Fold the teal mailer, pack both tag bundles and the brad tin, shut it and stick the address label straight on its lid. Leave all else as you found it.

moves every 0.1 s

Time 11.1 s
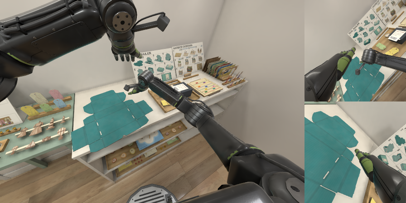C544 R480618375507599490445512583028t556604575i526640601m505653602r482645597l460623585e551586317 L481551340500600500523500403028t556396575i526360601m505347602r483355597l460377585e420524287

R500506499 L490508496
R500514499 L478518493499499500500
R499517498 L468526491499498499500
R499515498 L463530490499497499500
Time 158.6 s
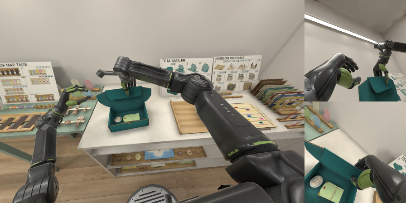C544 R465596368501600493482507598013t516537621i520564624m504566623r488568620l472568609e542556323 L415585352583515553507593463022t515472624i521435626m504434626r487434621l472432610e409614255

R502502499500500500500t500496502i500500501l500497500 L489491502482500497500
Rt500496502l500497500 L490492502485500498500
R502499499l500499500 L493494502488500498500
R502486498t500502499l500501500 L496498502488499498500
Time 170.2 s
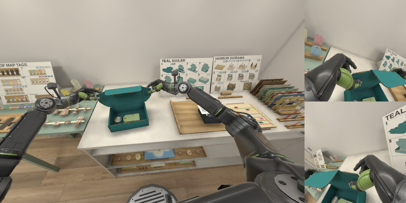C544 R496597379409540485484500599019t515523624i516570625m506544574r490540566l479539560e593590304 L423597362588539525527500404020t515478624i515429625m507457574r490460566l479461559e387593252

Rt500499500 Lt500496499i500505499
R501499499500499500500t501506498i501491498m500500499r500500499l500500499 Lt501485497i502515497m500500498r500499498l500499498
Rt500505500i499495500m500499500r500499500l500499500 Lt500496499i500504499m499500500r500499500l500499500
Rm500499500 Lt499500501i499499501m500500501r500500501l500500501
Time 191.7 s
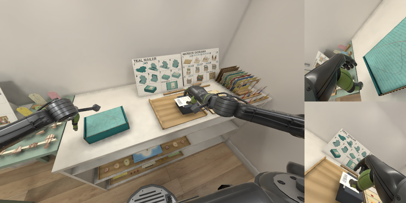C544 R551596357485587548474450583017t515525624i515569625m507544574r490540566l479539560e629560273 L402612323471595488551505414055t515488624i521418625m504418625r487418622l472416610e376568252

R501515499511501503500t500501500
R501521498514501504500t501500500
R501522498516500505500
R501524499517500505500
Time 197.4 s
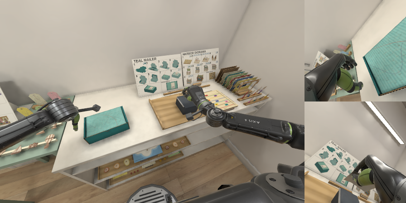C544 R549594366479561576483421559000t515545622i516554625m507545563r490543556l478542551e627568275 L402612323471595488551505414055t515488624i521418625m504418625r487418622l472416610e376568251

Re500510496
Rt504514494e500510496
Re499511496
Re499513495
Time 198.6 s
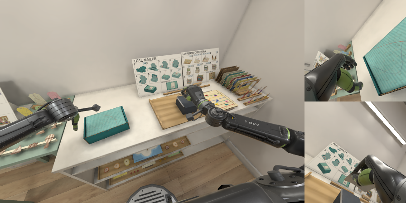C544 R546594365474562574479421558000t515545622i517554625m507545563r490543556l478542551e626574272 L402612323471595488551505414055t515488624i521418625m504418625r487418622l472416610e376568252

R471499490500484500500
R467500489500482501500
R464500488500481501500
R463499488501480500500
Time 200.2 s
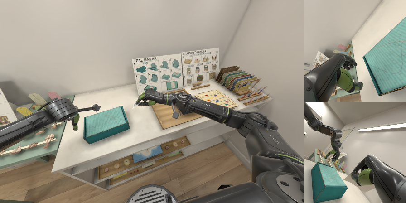C544 R482595345421560508440420506000t515544622i517554625m507545563r490543556l478542551e600585302 L402611323471595488551505414055t515488624i521418625m504418625r487418622l472416610e376568251

R463499490500481500500
R464500490500481500500
R463500489501481500500
R462499490501481500500
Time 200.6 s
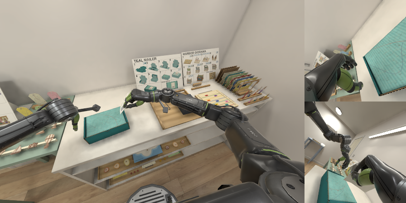C544 R468596341421560488440420491000t515544622i517554625m507545563r490543556l478542551e583587312 L402612323471595488551505414055t515488624i521418625m504418625r487418622l472416610e377568251

R461501489500481500500
R460503488500482500500
R458512485500486500500
R458520483500491500500
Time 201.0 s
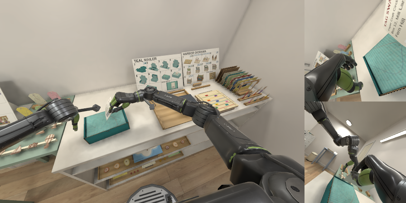C544 R448600334427560467445420475000t515544622i517554625m507545563r490543556l478542551e559587317 L403612323471595488551505414055t515488624i521418625m504418625r487418622l472416610e377568251

R466523484500495500500
R476520487
R489512493
hold
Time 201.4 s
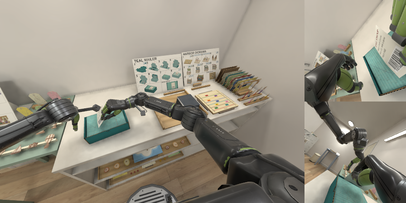C544 R439607330429560465446420474000t515544622i517554625m507545563r490543556l478542551e547590315 L403612323471595488551505414055t515488624i521418625m504418625r487418622l472416610e377568251

hold
Rt505513495i504481491
hold
hold
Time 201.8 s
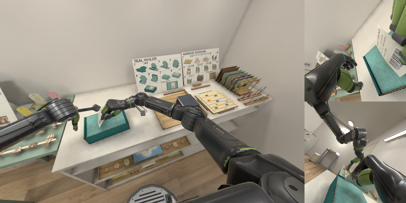C544 R439607330428560465446420474000t516544623i516553625m507545563r490543556l478542551e547590315 L403612323471595488551505414055t515488624i521418625m504418625r487418622l472416610e377568251

hold
R502498500
hold
hold
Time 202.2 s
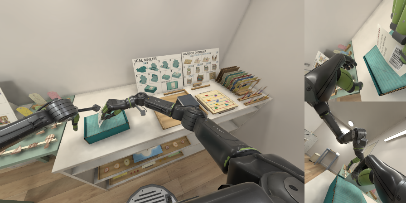C544 R439607330428560465446420474000t516544623i516553625m507545563r490543556l478542551e547590315 L403612323471595488551505414055t515488624i521418625m504418625r487418622l472416610e377568251

hold
R500506500
R499513500499499500500
R500515501
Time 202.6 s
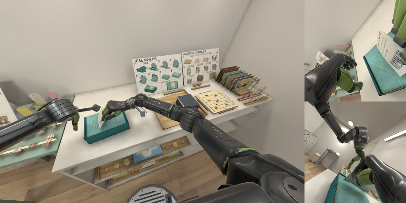C544 R439611330429560464446420474000t516544623i516553625m507545563r490543556l478542551e545591314 L403612323471595488551505414055t515488624i521418625m504418625r487418622l472416610e377568251

R503514502499499501500
R507511503499499502500
R510509504498499503500
R510508504498500504500
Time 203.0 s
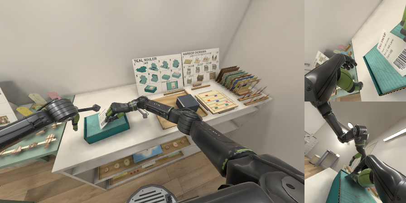C544 R442616332427557462449418475000t516544623i516553625m507545563r490543556l478542551e543593313 L403612323471595488551505414055t515488624i521418625m504418625r487418622l472416610e377568251

R509508502498500504500
R509507502498500504500
R508507502499500503500
R505504501499500502500
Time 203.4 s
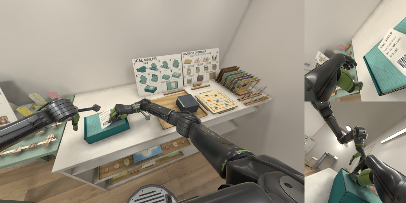C544 R444619333424552461453415477000t516544623i516553625m507545563r490543556l478542551e542596311 L403612323471595488551505414055t515488624i521418625m504418625r487418622l472416610e377568251

hold
hold
R500499496501503500500
R499499494501505500500
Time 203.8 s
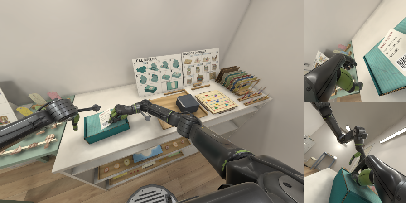C544 R444620333423552462453415479000t516544623i516553625m507545563r490543556l478542551e543597311 L403612323471595488551505414055t515488624i521418625m504418625r487418622l472416610e377568251

R500498495500504500500
hold
hold
R501499499
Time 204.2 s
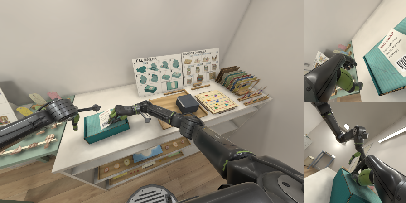C544 R444619332422552464452414480000t516544623i516553625m507545563r490543556l478542551e546598310 L403612323471595488551505414055t515488624i521418625m504418625r487418622l472416610e377568251

L503499500
L513500505501500499500
L524501510502500497500
L535502516503500495500
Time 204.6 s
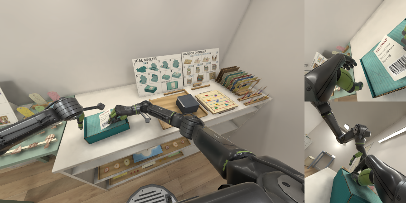C544 R444619332422552464452414480000t516544623i516553625m507545563r490543556l478542551e546598310 L409612326474596490551505414055t515488624i521418625m504418625r487418622l472416610e379569255

L542503519504500494500
L544505519504501494500
L540507518503501495500e521508526
L530510513
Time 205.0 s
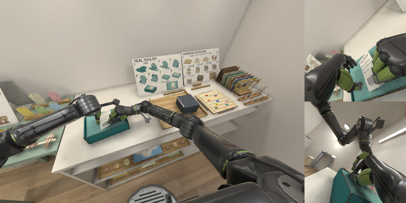C544 R444619332422552464452414480000t516544623i516553625m507545563r490543556l478542551e546598310 L426616335482598495550505414055t515488624i521418625m504418625r487418622l472416610e387574267

L517512506501500499500
L508512501
L502510500
L501509499
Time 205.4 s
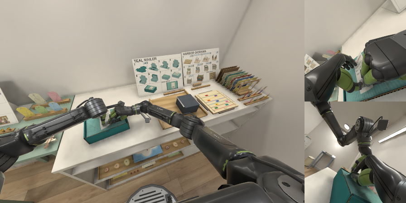C544 R444619332422552464452414480000t516544623i516553625m507545563r490543556l478542551e546598310 L429621336482598495551505414055t515488624i521418625m504418625r487418622l472416610e390576269

L501507499
L501504499
hold
Li500499500
Lt501500500
hold
L500505499t502500501
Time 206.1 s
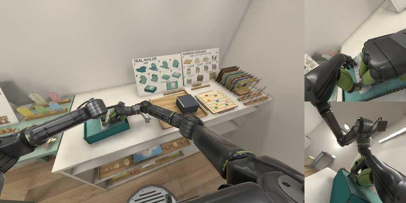C544 R444619332422552464452414480000t516544623i516553625m507545563r490543556l478542551e545598310 L429622337483598496551505414055t514489624i521419625m504418625r487418622l472416610e390577269

L500506499
hold
L500507498t503499500i500499501
hold
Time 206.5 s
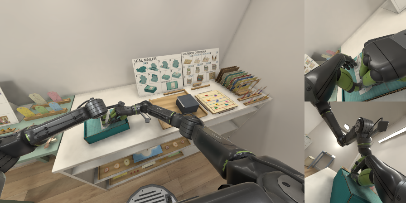C544 R444619333422552464452414480000t516544623i516553625m507545563r490543556l478542551e545598310 L429621337483598496550505414056t513489624i521419625m504418625r487418622l472416610e390577270

Lt504499500
Rt504510496i503486494 Li500498500
Rt501504499i501495498
Rt500499500i500501500 Lt505498500
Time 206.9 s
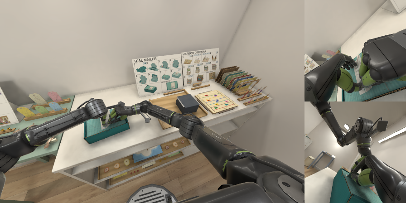C544 R444619333422552464452414480000t516543623i517554625m507545563r490543556l478542551e545598311 L429622337483598496550505414056t513489624i521418625m504418625r487418622l472416610e390577270

Rt500497500i499503500
Rt500496500i499504500
Lt506498501i501498500
Rt501498500i500501500
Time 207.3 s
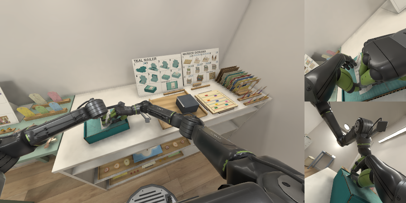C544 R444619333422552464452414480000t515540623i516558625m507545563r490543556l478542551e545598311 L429622337483598496550505414056t514489624i521418625m504418625r487418622l472416610e390577270

Rt501498500
Lt506498500
hold
hold
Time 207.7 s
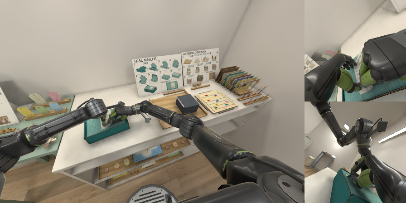C544 R444619333422552464452414480000t515538623i516558625m507545563r490543556l478542551e545598311 L429622337483598496550505414056t514489624i521418625m504418625r487418622l472416610e390577270

R502499500t502500500 Lt507497501
R503499501
R504499501
R505498501t502501500 Lt507497500
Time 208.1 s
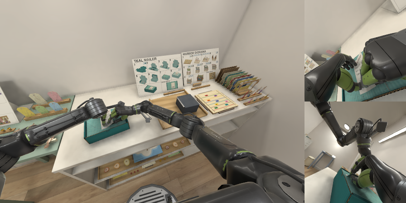C544 R444619333422552464452414480000t515537623i516558625m507545563r490543556l478542551e546598311 L429621337483598495550505414056t515489625i521418625m504418625r487418622l472416610e390577270

R506498502t502502500
R506498502
R506498502t502504499
R507497503 Li499498500
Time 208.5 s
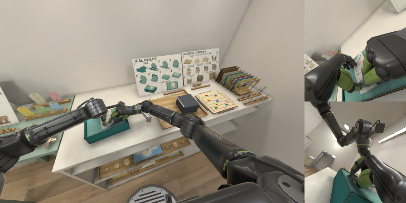C544 R446619333422552464452414480000t515537624i516558625m507545563r490543556l478542551e546598311 L429621337483598496550505414056t516489624i521418625m504418625r487418622l472416610e391577270

R508497504t502504499
R510496504 Lt505496500
R514495505t502505498 L500507498i500501500
R517493506t500500499i499501500m500500502r500499502l500499501 Lt502497500
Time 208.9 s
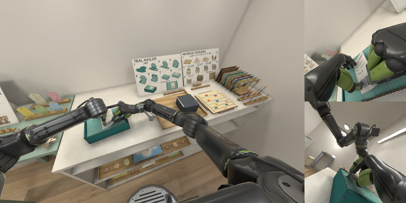C544 R450618335422552464452414480000t517541622i516558625m507545563r490543556l478542551e549598311 L429621337483598495550504414057t517489624i520416625m504418625r487418622l472416610e390577270

R520485506t498495501i499502500m500497504r500497503l501498505
R525475507t498493502m500500505r500498506l500499503 Lt501497501i501502501
R531469509i500502501m500500504r500499504l501498503
R534465510m499502505l501498503 Li501502500
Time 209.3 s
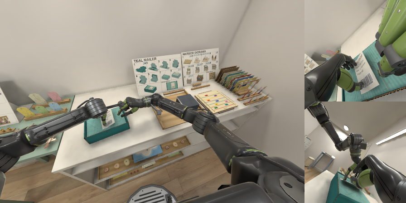C544 R461607339422552465452415480003t515534624i516561625m507544568r490540562l478539556e560594313 L429621337483598496551505414056t517489625i521417626m504418625r487418622l472416610e390577270

R535463510t500498500m499500506r500500502 Lt500497500
R533465509m500499504r500500502 Lt499496500i500500499m500501500
R527471507m500499503r500500502l500500502 Lt499492499i500502500m500502500
R519478505r500500502 Lt500491499i500503500
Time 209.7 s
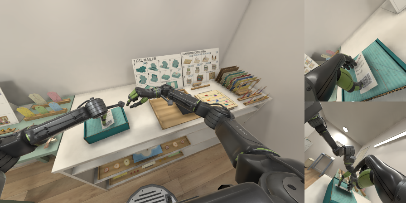C544 R474594343422552464452414480004t515533624i516561626m506543574r490540564l479538558e572588315 L429621337483598495551505414054t515487624i521418625m504419625r487418622l472416610e390577270

R510487503r500500502 Lt500494499i500502500
Rl500501501 Lt500497500
Lt500499500m500499500
Li500501500
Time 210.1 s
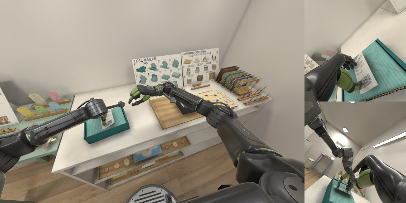C544 R476592343422552464453414480004t515533624i516561626m506543574r490540566l478539560e574586315 L429622337483598496550505414053t515486624i521418625m504419625r487418622l472416610e390577270

Lt501500500
hold
hold
R498500499
